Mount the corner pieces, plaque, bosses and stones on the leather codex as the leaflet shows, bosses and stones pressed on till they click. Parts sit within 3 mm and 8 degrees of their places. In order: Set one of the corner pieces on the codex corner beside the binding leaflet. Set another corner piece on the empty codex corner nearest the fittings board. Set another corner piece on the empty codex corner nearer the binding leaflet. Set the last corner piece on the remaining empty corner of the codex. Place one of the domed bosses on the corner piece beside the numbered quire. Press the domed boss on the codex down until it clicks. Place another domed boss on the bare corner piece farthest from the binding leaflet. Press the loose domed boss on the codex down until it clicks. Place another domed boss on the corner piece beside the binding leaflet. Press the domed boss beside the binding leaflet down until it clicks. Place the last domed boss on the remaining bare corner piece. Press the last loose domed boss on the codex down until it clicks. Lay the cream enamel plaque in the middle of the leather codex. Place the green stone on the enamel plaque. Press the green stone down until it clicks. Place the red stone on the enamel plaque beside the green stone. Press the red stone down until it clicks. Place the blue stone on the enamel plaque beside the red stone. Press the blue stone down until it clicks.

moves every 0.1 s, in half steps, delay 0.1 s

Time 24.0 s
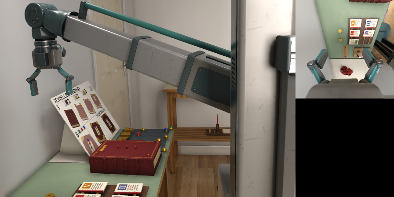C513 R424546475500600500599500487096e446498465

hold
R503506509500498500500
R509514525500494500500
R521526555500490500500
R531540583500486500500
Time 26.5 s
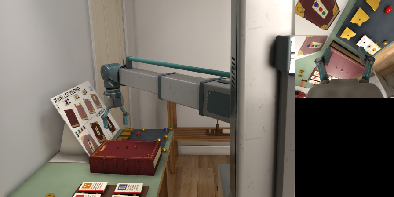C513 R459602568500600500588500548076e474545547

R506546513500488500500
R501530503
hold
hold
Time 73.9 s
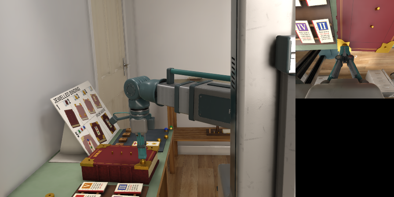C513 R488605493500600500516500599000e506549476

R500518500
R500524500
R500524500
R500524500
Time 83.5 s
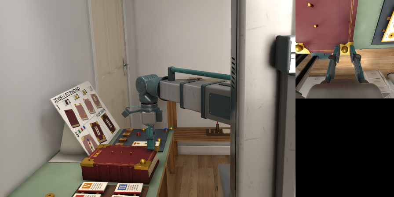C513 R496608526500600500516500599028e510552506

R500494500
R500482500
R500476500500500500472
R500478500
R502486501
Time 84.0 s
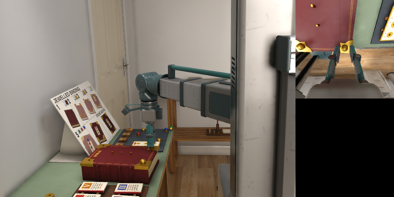C513 R496605526500600500516500599027e511550506

hold
R500500500
R500508500
R500516500
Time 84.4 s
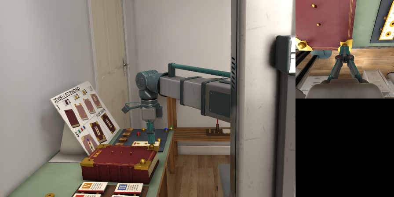C513 R496604526500600500516500599000e511548506

R500520500
R500520500
R500524500
R500526500
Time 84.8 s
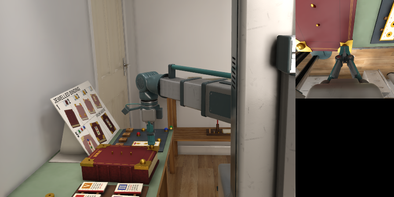C513 R496605526500600500516500599000e511550506

hold
hold
R500506500498504499500
R502488508498512499500
R506476538498532499500
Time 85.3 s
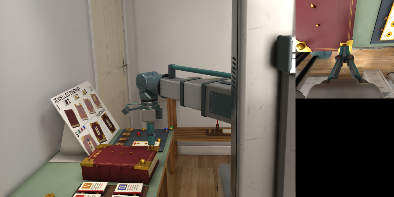C513 R496605526500600500517500598000e511550506

R511472574500552500528
R516488609500566500500
R518510629500570500500
R519526638500570500500
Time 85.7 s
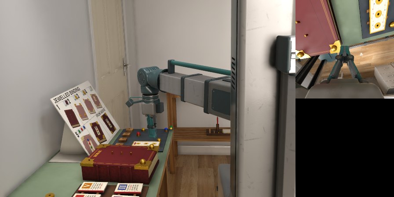C513 R498602539500600500545500589000e511547515

R521530639500568500500
R521532639500566500500
R521534639500566500500
R519536630501560498500
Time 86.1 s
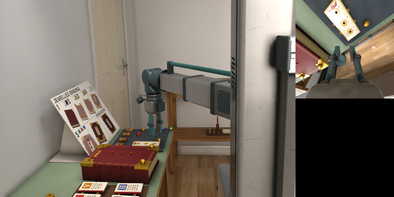C513 R501607562500600499576501565028e513550538

R518536618503554499500
R513536585503542499500
R508534553502530501500
R505526525500516500500
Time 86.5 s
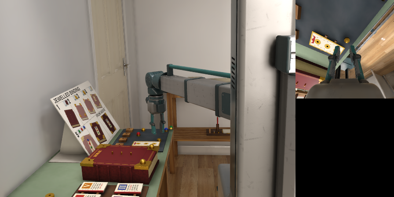C513 R504613580500600500592500539028e514556557

R502516511
R501508503
hold
hold
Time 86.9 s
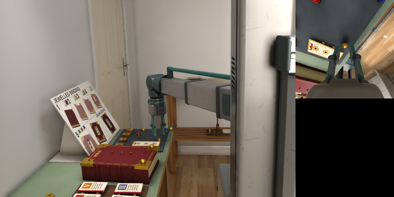C513 R504616583500600500594500535028e515559560

hold
R500510500
R502522501
R502532501
R502536501
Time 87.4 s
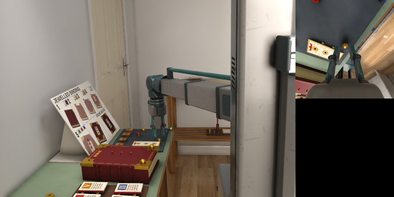C513 R504618583500600500594500535028e515560560

R500530500
R500522500
hold
hold
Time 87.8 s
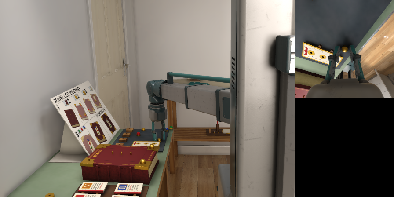C513 R504623583500600500594500535028e515565560

hold
hold
R500500500500500500487
hold
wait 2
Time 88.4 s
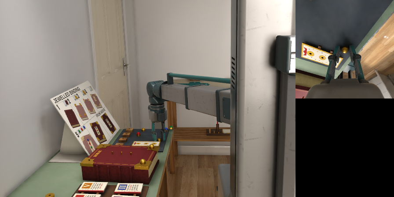C513 R504623583500600500594500535028e515565560

hold
hold
hold
R500500500500500500494
hold
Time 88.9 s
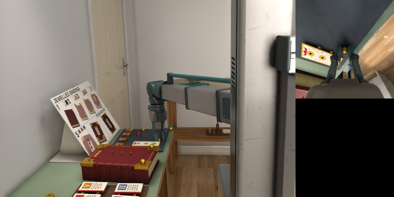C513 R504623583500600500594500535019e515565560

hold
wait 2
R498480499
R493458493500500500490
R469438475
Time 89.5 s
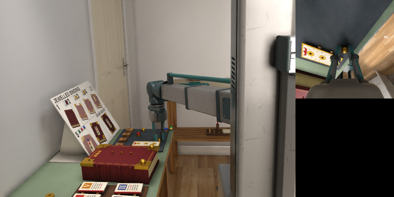C513 R504623583500600500594500535019e515565560

R439432450
R412442430
R398454418
R392464414
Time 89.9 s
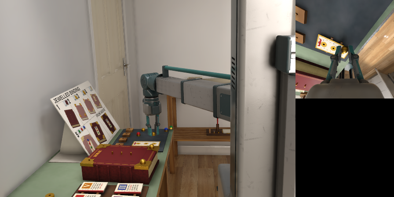C513 R496613576500600500594500535019e508556554

R390468413
R388466412
R390468413
R390472413
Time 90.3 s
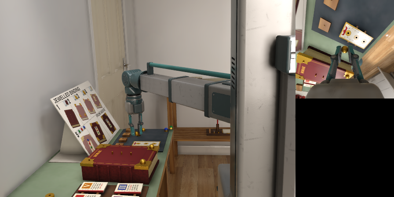C513 R478607562500600500594500535019e492550541

R390480413
R393488415
R402496420
R423506439
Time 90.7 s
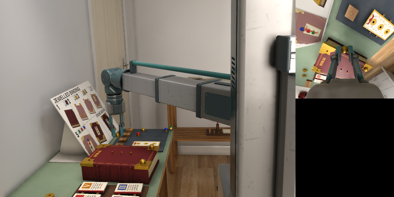C513 R459603547500600500594500535019e476547528

R447514457
R471516476
R488514489
hold
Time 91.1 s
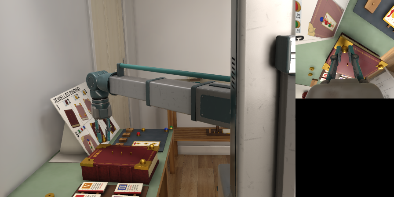C513 R449604538500600500594500535019e466548521

hold
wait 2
R500502500
R500504500
R500508500
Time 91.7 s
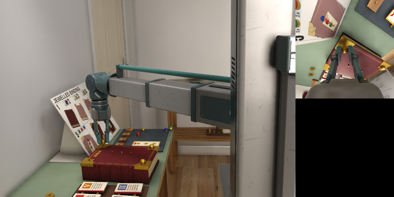C513 R448605538500600500594500535019e466549521

R500510500
R500512500
R500512500
R500510500
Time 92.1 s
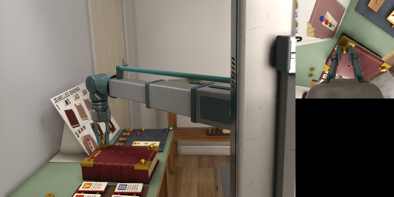C513 R448607538500600500594500535019e466550521

hold
hold
hold
R500500500500500500510
R500500500500500500509
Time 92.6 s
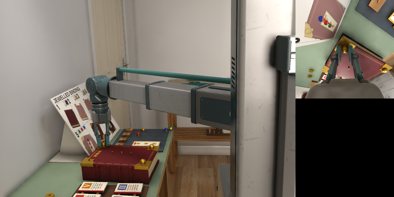C513 R448608538500600500594500535019e466552521

hold
hold
hold
hold
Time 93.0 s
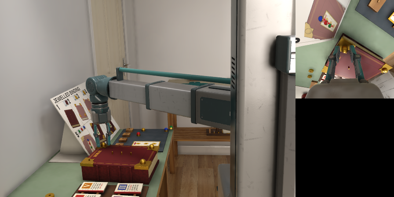C513 R448608538500600500594500535028e466552521

R500498500
R500488500
R500478500500500500472
R500476500
R500482500
hold
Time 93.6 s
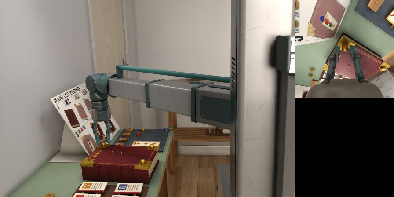C513 R448605538500600500594500535028e466549521

hold
R500504500
R500512500
R500518500
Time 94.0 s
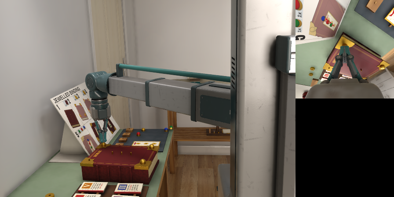C513 R448604538500600500594500535000e466548521

R500522500
R500526500
R500530500
R500530500
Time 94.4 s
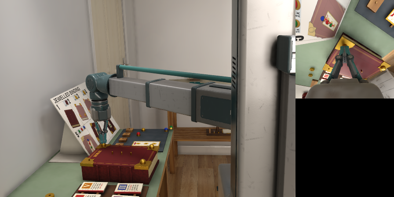C513 R448605538500600500594500535000e466550521

hold
hold
R500510500
R503490507
R516478534
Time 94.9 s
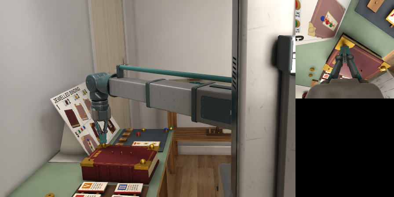C513 R448605538500600500594500535000e466550521

R532472571500500500522
R547482603
R553502619
R556516626
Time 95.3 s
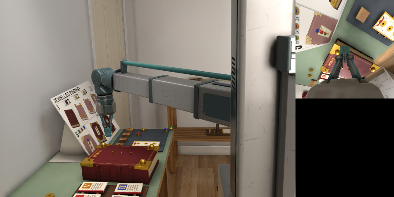C513 R453602550500600500594500535000e469547529

R557518627
R557518627
R557518627
R557520627
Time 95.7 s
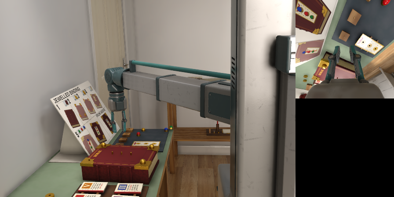C513 R463605571500600500594500535028e477549549

R557520627
R556518629
R556518629
R559516628
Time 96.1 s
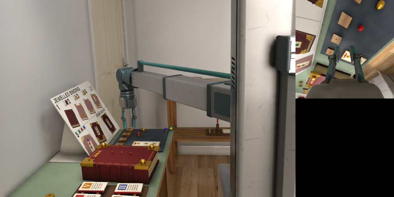C513 R472608592500600500594500535028e484551569

R557518627
R553520619
R547522606
R536526579
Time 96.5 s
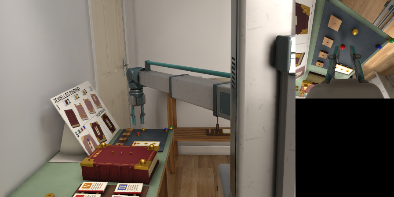C513 R482611613500600500594500535028e492554589

R523528552
R511524527
R505518511
hold
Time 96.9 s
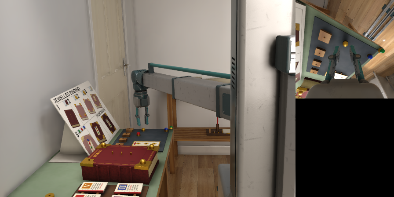C513 R486616622500600500594500535028e496558599

hold
R500500500
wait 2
R501510503
R499522504
R499532504
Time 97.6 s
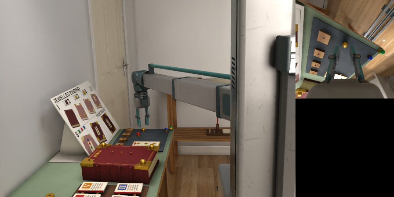C513 R486617622500600500594500535028e496559600

R501536503
R500530500
R500522500
hold
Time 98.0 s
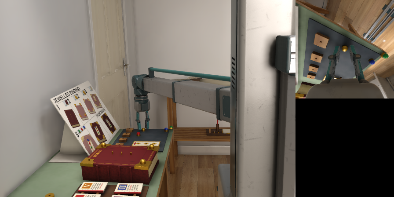C513 R486622623500600500594500535028e496564600

R500504500
hold
hold
R500500500500500500487
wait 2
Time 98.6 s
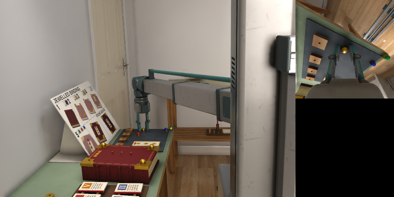C513 R486623623500600500594500535028e496565600

hold
hold
hold
R500500500500500500494
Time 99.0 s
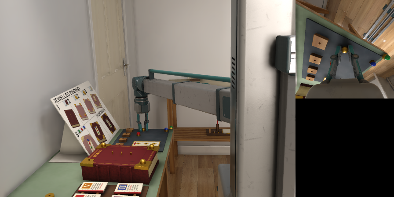C513 R486623623500600500594500535019e496565600

hold
hold
R500480500
R497460493500500500490
R487442465
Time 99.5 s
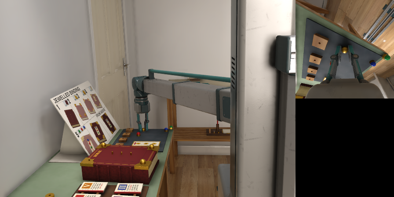C513 R486623623500600500594500535019e496565600

R474440430
R461450400
R454462381
R450474373
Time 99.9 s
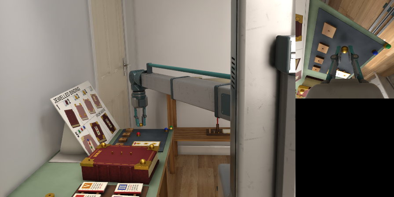C513 R482614614500600500594500535018e494556592

R451480371
R450480373
R450478373
R450478373
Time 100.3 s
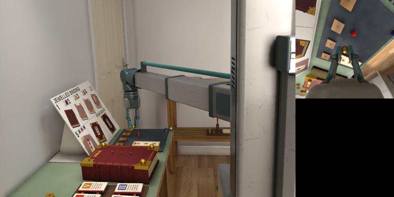C513 R474609593500600500594500535018e487553571

R451478371
R451478371
R451478371
R449480370
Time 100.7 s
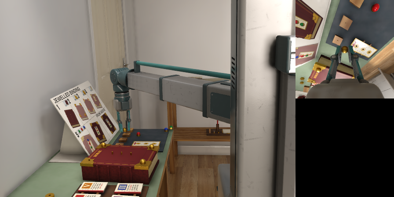C513 R466606571500600500594500535018e480549551

R451484371
R451488371
R450492373
R448496372
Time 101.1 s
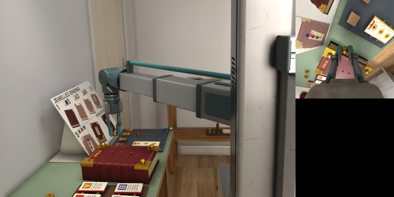C513 R457603549500600500594500535018e474547531

R449498370
R449500370
R451500371
R453502380
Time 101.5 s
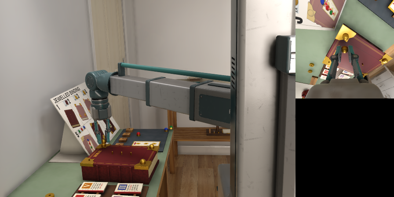C513 R449602528500600500594500535018e467547511

R459504391
R469510417
R478516442
R488516468
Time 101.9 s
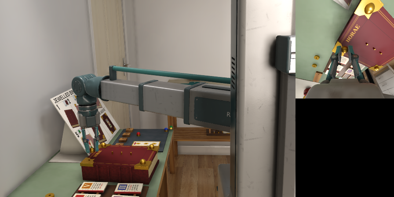C513 R442603509500600500594500535018e462547494

R494514487
hold
hold
hold
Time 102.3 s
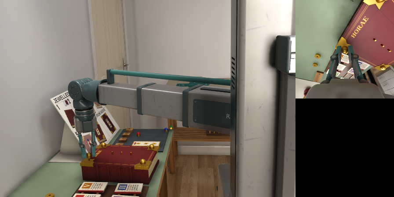C513 R440605505500600500594500535018e461549491

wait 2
R500504500
R500506500
R500510500
R500512500
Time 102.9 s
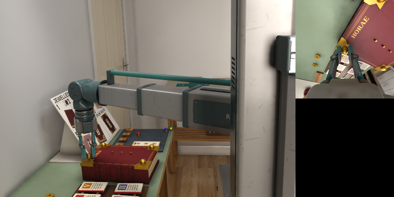C513 R440606505500600500594500535018e461550491

R500512500
R500510500
hold
hold
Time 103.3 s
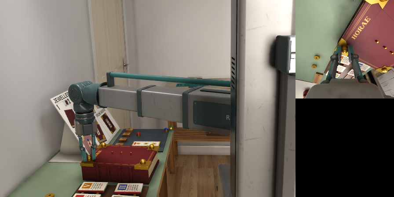C513 R440608505500600500594500535018e461551491

hold
R500500500500500500510
hold
hold
hold
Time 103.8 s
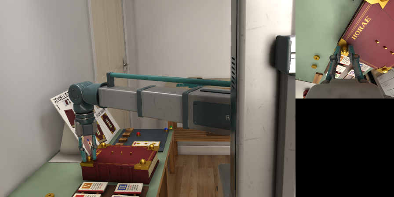C513 R440608505500600500594500535027e461552491

R500498500
R500488500
R500478500500500500471
R500476500
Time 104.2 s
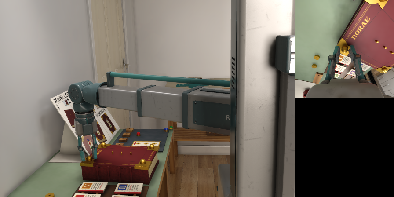C513 R440607505500600500594500535029e461551491

R501482498
hold
hold
R500504500
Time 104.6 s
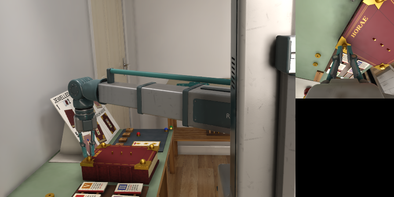C513 R440604505500600500594500535005e461548491

R500512500
R500518500
R500520500
R500524500
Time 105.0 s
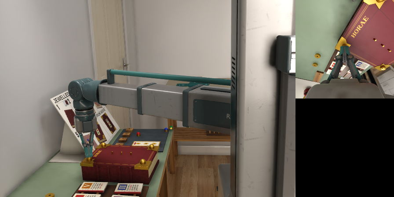C513 R440605505500600500594500535000e461549491

R499528502
R499530502
hold
hold
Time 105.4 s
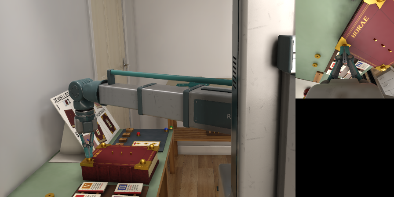C513 R440605505499600500594501535000e461550491

R499506502499498497500
R504486508499492497500
R525472535501476498500
R551462568500462500540
R574470595499452502540
